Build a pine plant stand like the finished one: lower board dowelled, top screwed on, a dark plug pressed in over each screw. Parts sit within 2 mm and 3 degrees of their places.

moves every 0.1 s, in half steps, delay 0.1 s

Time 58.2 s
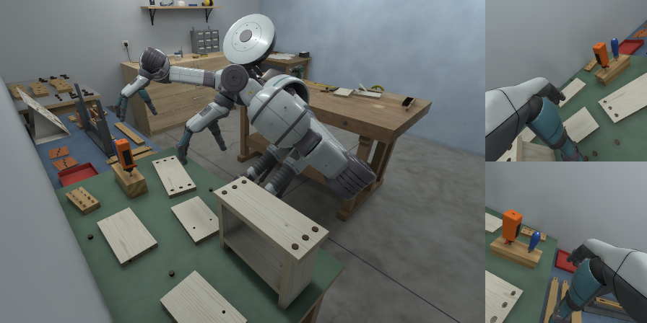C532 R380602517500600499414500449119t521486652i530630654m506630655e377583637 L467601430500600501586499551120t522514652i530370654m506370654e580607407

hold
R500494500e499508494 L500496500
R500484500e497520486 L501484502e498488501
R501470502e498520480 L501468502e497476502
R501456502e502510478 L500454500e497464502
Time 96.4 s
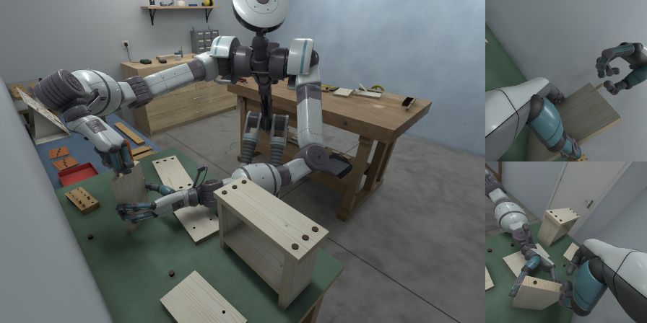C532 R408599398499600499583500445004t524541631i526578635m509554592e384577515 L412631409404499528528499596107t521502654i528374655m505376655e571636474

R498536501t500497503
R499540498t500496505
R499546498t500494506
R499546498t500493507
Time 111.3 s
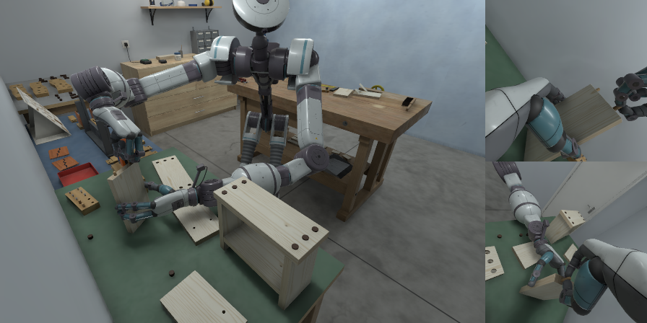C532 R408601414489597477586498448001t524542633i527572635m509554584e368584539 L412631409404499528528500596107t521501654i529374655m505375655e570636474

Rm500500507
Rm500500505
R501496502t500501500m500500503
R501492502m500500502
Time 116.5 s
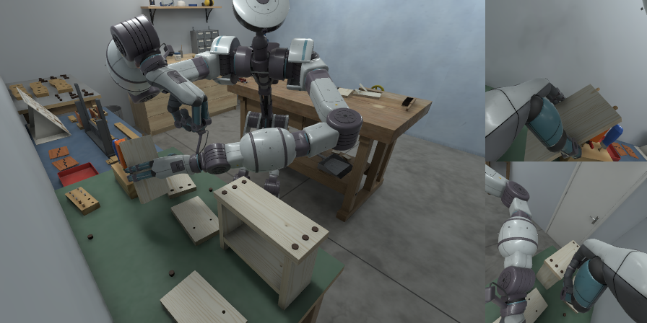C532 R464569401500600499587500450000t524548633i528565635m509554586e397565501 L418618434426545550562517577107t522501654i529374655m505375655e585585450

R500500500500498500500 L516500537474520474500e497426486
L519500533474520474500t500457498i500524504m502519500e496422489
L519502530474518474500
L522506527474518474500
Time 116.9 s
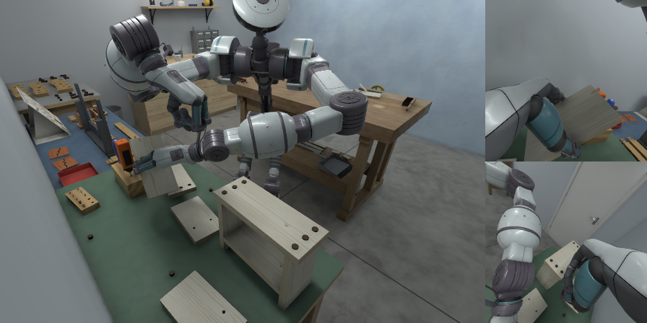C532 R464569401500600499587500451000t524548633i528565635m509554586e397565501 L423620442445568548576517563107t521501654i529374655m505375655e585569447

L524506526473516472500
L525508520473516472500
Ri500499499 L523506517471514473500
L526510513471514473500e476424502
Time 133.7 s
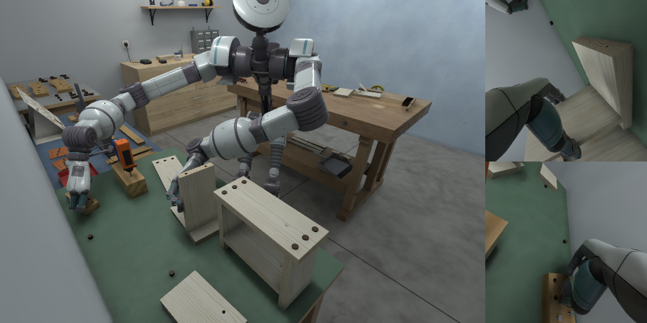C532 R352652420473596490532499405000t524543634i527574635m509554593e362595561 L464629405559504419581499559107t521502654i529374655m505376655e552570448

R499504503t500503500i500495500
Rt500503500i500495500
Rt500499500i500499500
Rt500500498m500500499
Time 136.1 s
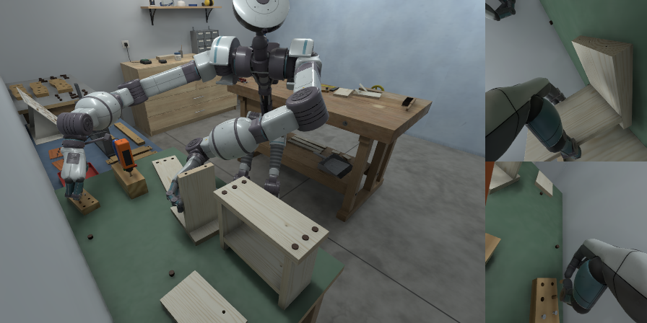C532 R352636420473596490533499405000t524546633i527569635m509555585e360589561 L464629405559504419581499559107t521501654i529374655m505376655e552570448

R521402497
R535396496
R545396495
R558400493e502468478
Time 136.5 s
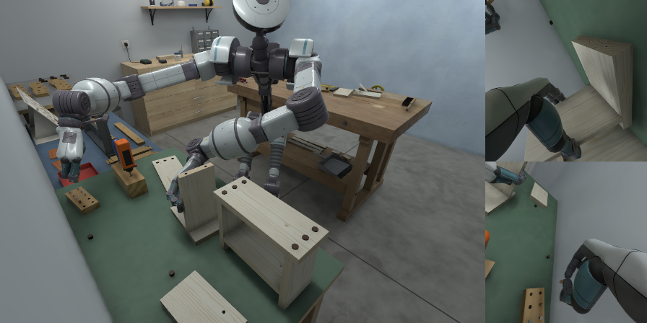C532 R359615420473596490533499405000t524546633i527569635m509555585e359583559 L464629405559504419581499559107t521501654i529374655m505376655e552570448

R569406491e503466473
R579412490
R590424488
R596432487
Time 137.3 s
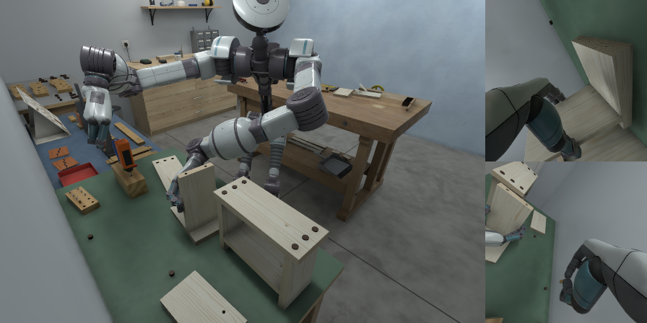C532 R396585415473596490533499406000t524546633i527568635m509555585e364574542 L464629405559504419581499559107t521501654i529374655m505376655e552570448

R613464484m500500498
R616472485
R616478485i501497498m500500498
R618482486
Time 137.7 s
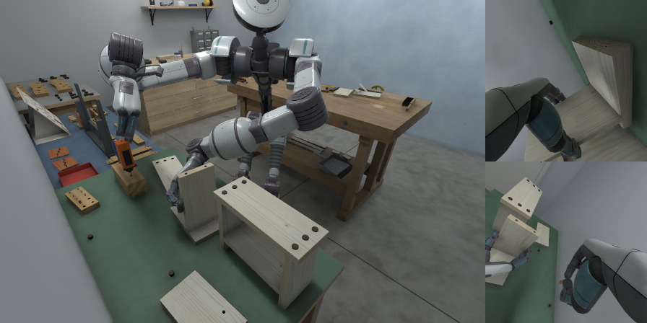C532 R420579412473596490533499406000t524546633i527568635m509555583e371571530 L464629405559504419581499559107t521501654i529374655m505375655e552570448

R618488486e544490436
R620494485t500502500i500498499m500500501e547490437
R619500483m500500502e551492436
R617506484e556498436
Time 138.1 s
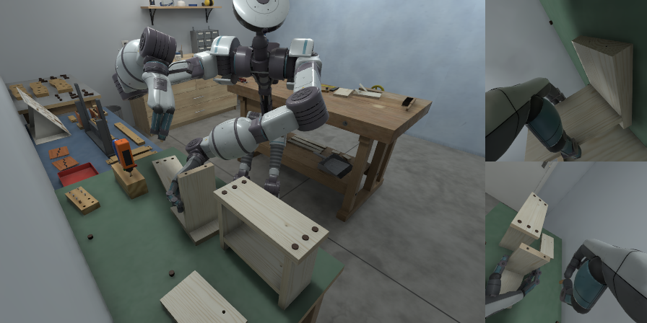C532 R445577409473596490533500406000t524546633i527568635m509555583e381569517 L464629405559504419581499559107t521501654i529374655m505375655e552570448

R614514486t501502499m500500502e556502441
R603524487e553506447
R584532489
R559540490499500498500
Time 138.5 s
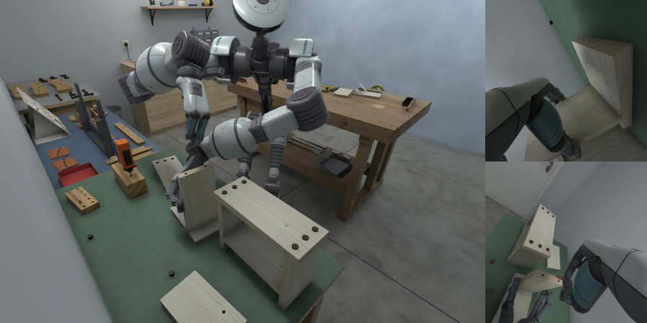C532 R466581407473596490533500406000t524546633i527568635m509555585e392570506 L464629405559504419581499559107t521501654i529374655m505375655e552570448

R534544495
R514544497
R502536499
R500526500 Lt503456498m501518500
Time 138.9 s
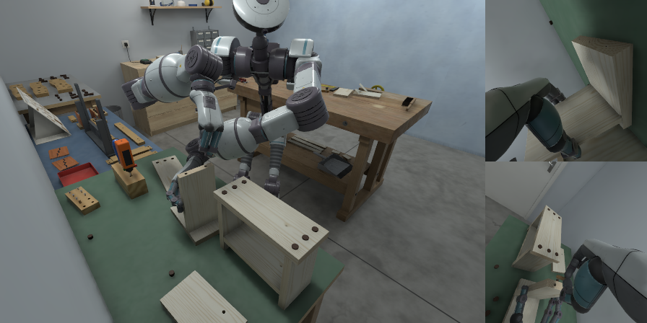C532 R471589406474596490533499406000t524546633i527568635m509555585e394575505 L464629405559504419581499559107t521501654i529374655m505375655e552570448

hold
R499504498
R499500498i500497498
hold
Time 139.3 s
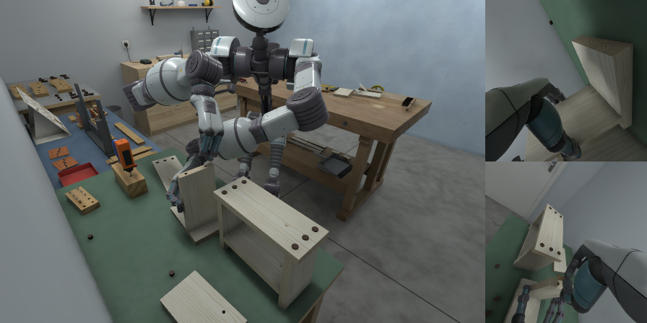C532 R471591406474596490533499406000t524546633i527568635m509555585e393576505 L464629405559504419581499559107t521501654i529374655m505375655e552570448

hold
R499496498m500500499
R499490498500498500500
R500482500498494504500
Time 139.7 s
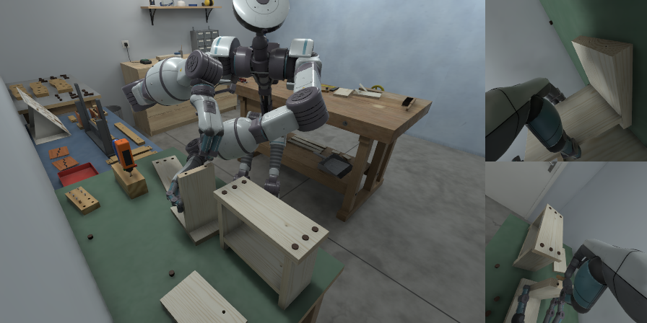C532 R471590406474596490534499406000t524546633i527568635m509555584e394576505 L464629405559504419581499559107t521501654i529374655m505375655e552570448

R501480502492490507500t500503499
R502482503488484511500m500500499
R500488504484476516500
R502490503482472517500e479492519
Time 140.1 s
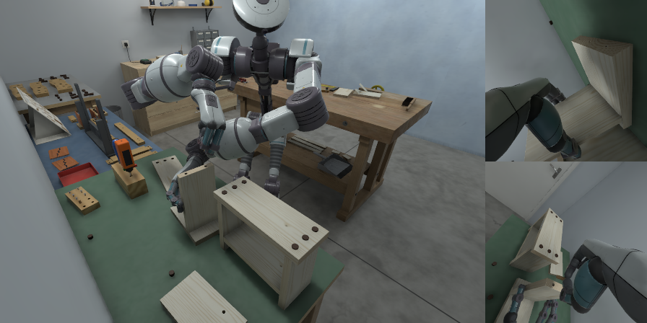C532 R471586406468593479545495411000t524546633i527568635m509555583e392574506 L464629405559504419581499559107t521501654i529374655m505375655e552570448

R499492503480472518500m500500499
R500492504481470520500
R500496504480470521500i501496498m500500499
R500494504479470519500m500501499
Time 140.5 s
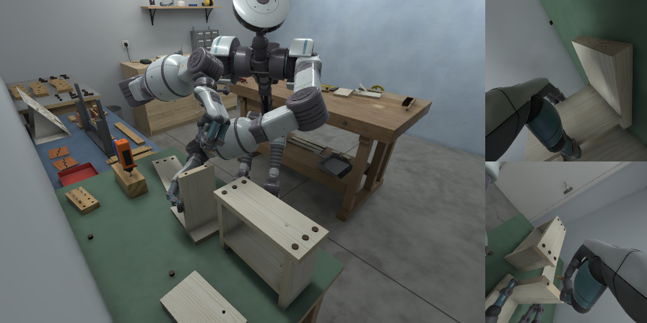C532 R471584406462583460563491423000t524546633i527568635m509555582e387574511 L464629405559504419581499559107t521501654i529374655m505375655e552570448

R499494503480470518500m500501499
R499494503480470518500m500500499
R501494502480470518500
R499496503481470520500
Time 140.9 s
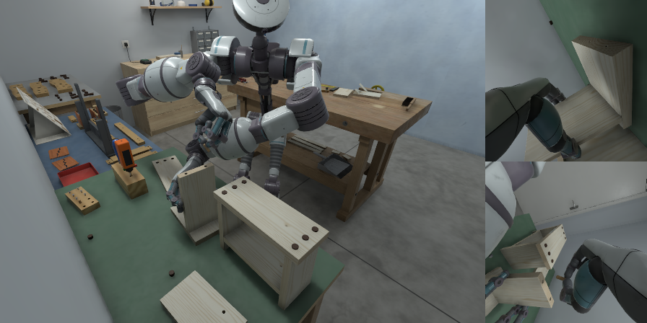C532 R471582406462571440579491439000t524546633i528568635m509555581e382575516 L464629405559504419581499559107t521501654i529374655m505375655e552570448

R498494501480470521500e472496532
R498496501479470519500
R500494500480470518500
R499498498482470517500
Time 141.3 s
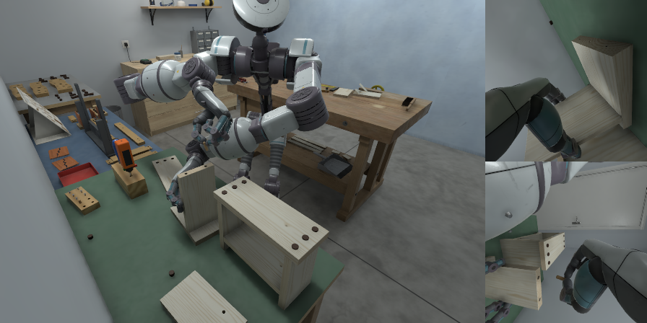C532 R471580406469554422592497461000t524546633i528568635m509555581e377574522 L464629405559504419581499559107t521501654i529374655m505375655e552570448

R500500496482472517500
R498504497484474516500
R499506498486478515500
R499512498488482511500
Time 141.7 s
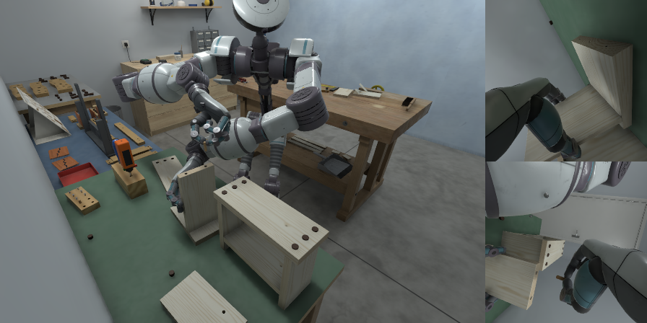C532 R471580405477543413597503476000t524546633i528568635m509555581e373574527 L464629405559504419581499559107t521501654i529374655m505375655e552570448

R499520498492488507500
R499526498496492505500
R499530498
R499528498
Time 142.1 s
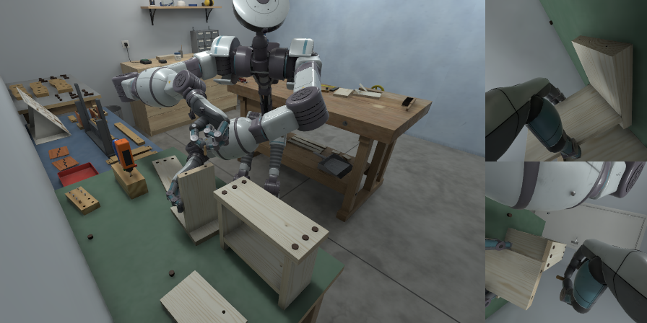C532 R472584405481538410598507482000t524546633i528568635m509555581e372576529 L464629405559504419581499559107t521501654i529374655m505375655e552570449

R499522498
R500512500
hold
hold
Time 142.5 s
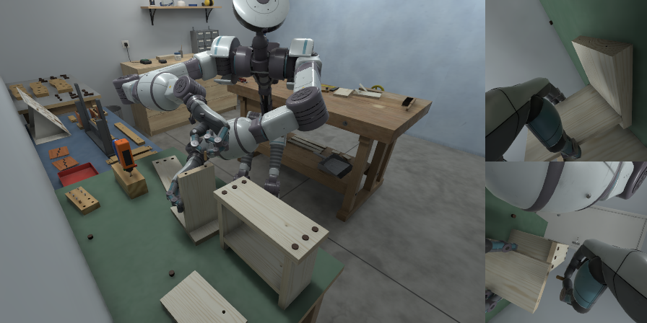C532 R472587405481538410598506482000t524546633i528568635m509555581e372577530 L464629405559504419581499559107t521501654i529374655m505375655e552570448

Lt502456498
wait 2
R499504498499500498500
R497508499498500497500
R496512500498500497500
R496516500497500495500
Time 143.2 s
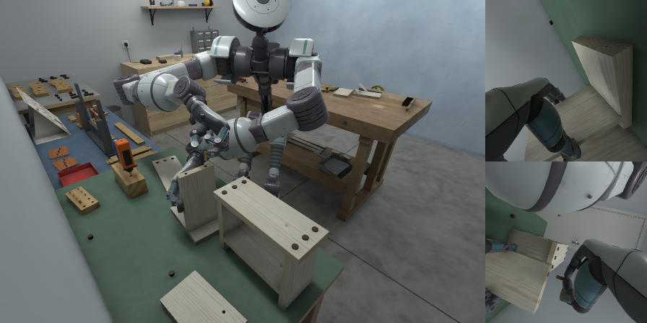C532 R471588405481538409598505482000t524546633i528568635m509555581e372579531 L464629405559504419581499559107t521501654i529374655m505375655e552570449

R496516500496500493500e495516512
R497516499
R497510499496500498500
hold
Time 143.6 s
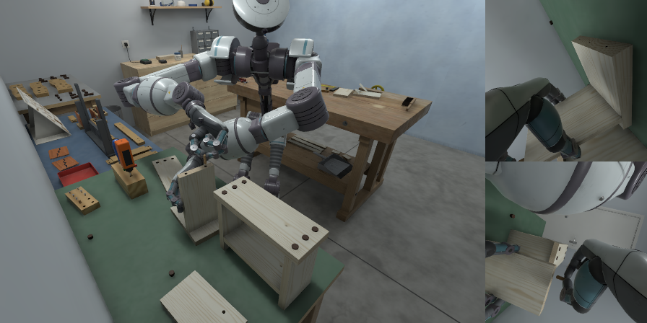C532 R471591405483537409598501482000t524546633i528568635m509555581e371582533 L464629405559504419581499559107t521501654i529374655m505375655e552570448

hold
hold
hold
hold
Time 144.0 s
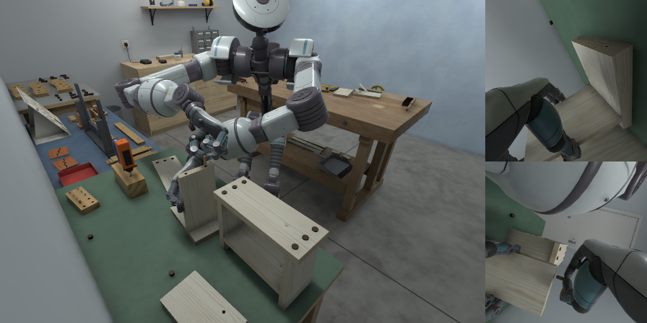C532 R471591405483536408598501482000t524546633i528568635m509555581e371582533 L464629405559504419581499559107t521501654i529374655m505375655e552570448

R499502498499500498500
R499502498496500498500
R498502501495500498500
R498502501492500498500
R498504501492500498500
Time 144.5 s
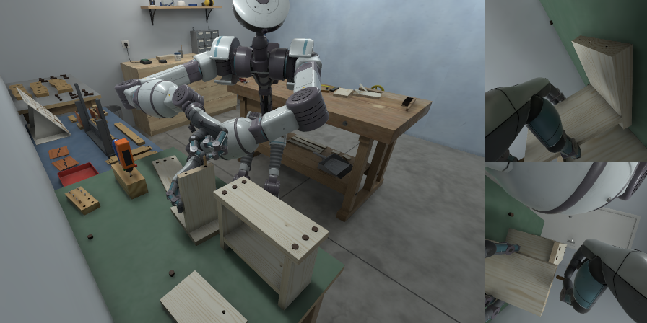C532 R471591405483534407598499482000t524546633i528568635m509555581e371585534 L464629405559504419581499559107t521501654i529374655m505375655e552570448

R500504500492500498500
R500502500492500498500
R500502500492500498500
R498504501492500498500t501504498
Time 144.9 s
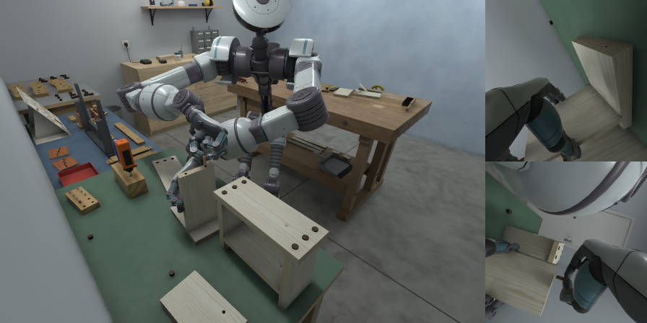C532 R471591405484529406598496482000t524546633i528568635m509555581e371590536 L464629405559504419581499559107t521501654i529374655m505375655e552570448

R498502501492502498500
R498502501492502498500
R500502500492500498500
R497504499492500498500
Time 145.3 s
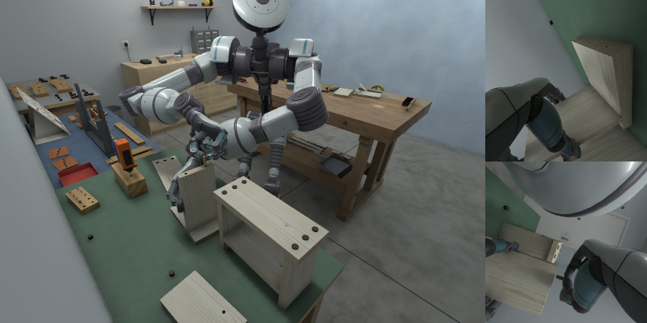C532 R471591406484524404598494482000t525546633i528568635m509555581e372595538 L464629405559504419581499559107t521501654i529374655m505375655e552570448

hold
R500506500496500498500
hold
R500508500497500499500
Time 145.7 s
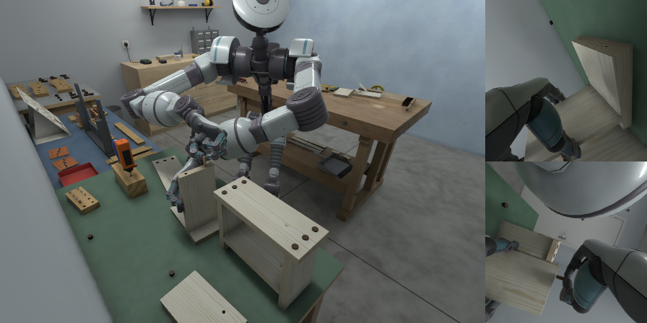C532 R471592406484520403598492482000t525546633i528568635m509555581e373598539 L464629405559504419581499559107t521501654i529374655m505375655e552570448

R499508498
R499510498
R499508498
hold
